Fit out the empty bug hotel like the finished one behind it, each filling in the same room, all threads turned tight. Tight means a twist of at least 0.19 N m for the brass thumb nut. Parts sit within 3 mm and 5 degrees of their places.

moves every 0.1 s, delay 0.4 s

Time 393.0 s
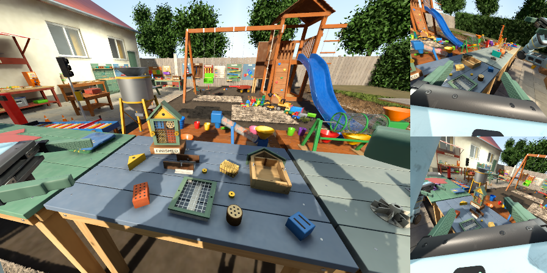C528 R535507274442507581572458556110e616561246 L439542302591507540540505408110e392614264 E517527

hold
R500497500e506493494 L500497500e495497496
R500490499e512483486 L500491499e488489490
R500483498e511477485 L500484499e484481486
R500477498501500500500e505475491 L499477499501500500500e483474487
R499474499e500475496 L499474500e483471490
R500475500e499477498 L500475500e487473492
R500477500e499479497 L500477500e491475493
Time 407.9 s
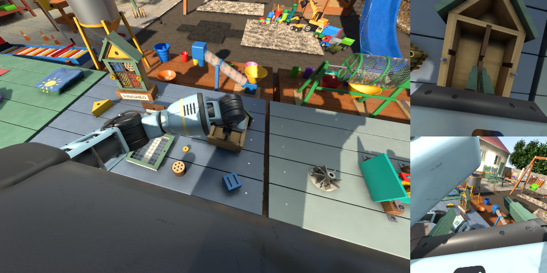C557 R535496287438508578569458559110e621549253 L525624339512593535595500468008e443582305 E515556

hold
L500488500
L499474500500501501500
L493464503499503502500
L484464507499507503500
L467477515498515506500
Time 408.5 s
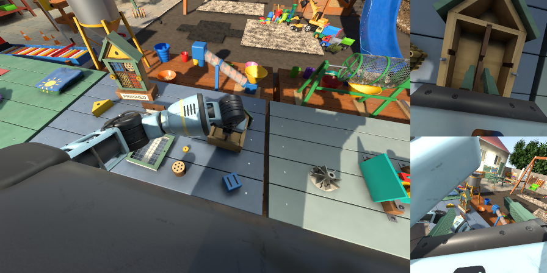C557 R535496287438508578569458559110e621548253 L525624339512593535595500468020e443582305 E515556

L451492521497522509503
L443501524496526510500
L442502525495527510500
L443502525495527510500
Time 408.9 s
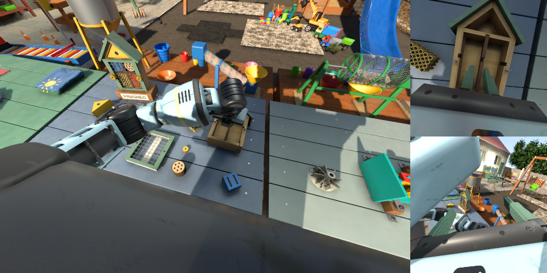C557 R535496287438508578569458559110e621548253 L523613340511593534594502465020e441576308 E515556

L443502525495528509500
L443503524495528508500
L442502524495528507503
L443502525495528506500
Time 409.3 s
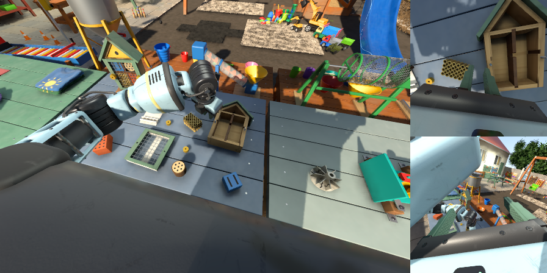C557 R535496287438508578569458559110e621549253 L502609348509596527576511436023e423569310 E515556

L443503525494528506500
L444502524494528505500
L446501523494527504500
L454501520495523503500
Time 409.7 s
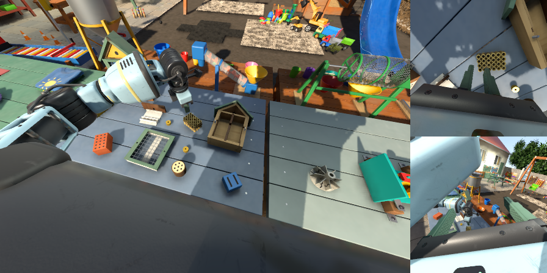C557 R535496287438508578569458559110e621548253 L474610360505599515538512409025e408564308 E515556

L464501516496518502503
L478501510498512501500
L488501505499507501500
L495500502500503501500
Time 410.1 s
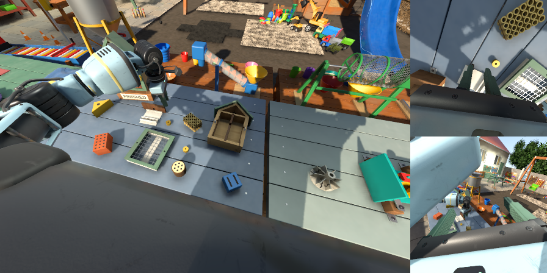C557 R535496287438508578569458559110e621548253 L450611370502600505498505400026e402559307 E515556

L498500501
hold
hold
hold
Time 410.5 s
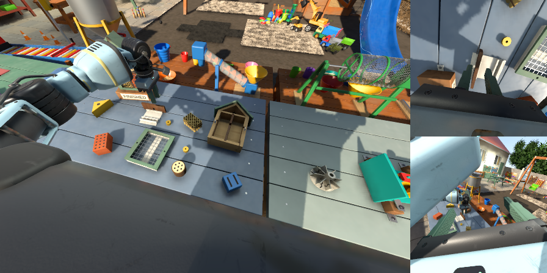C557 R535496287438508578569458559110e621548253 L439611375501600500479501402029e401558307 E515556

L500510500
L501520500
L501522500
L500518500
L500517500
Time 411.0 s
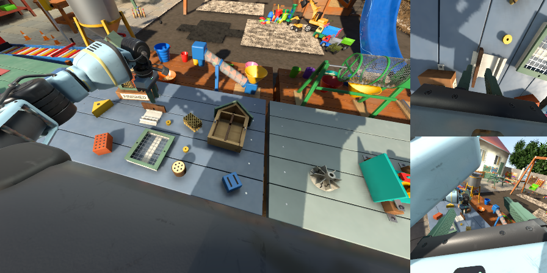C557 R535496287438508578569458559110e621548253 L439611375500600501478501402029e401558307 E515556

L500517500
L500511500
hold
hold
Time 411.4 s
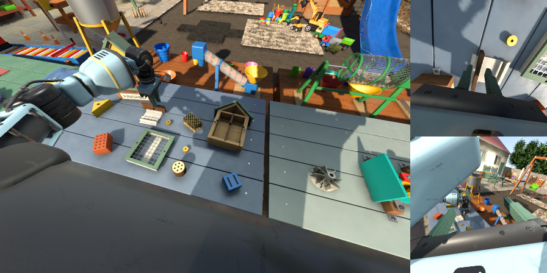C557 R535496287438508578569458559110e621548253 L439618375500600501478501402029e403561307 E515556

L500500500
L500500500500501500471
hold
hold
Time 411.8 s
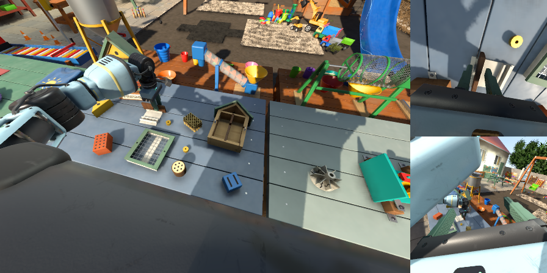C557 R535496287438508578569458559110e621548253 L439624375500600501478501402029e403563307 E515556

hold
hold
hold
hold
hold
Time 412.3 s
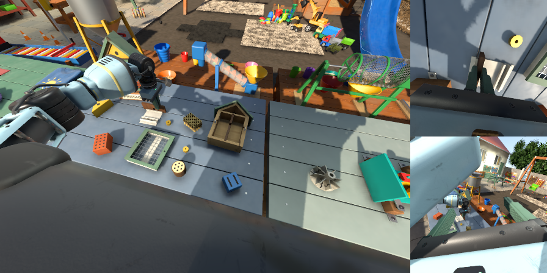C557 R535496287438508578569458559110e621548253 L439624375500600501478501403008e403563307 E515556

L500489500
L500476500
L500464500
L503460499
L515462495
L529470490
L544483485499501500500
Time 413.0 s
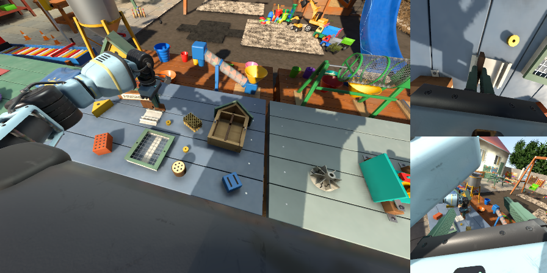C557 R535496287438508578569458559110e621548253 L439619375500600501478501403008e402561307 E515556

L553494481499502500500
L557501479500502500500
L557501479500502500500
L558500480500502500500
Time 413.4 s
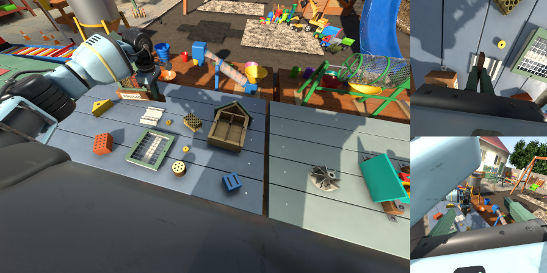C557 R535496287438508578569458559110e621549253 L443605374500600501478501403008e403555308 E515556

L558500480500502500500
L557500480500502499500
L557500480500502499500
L557500480
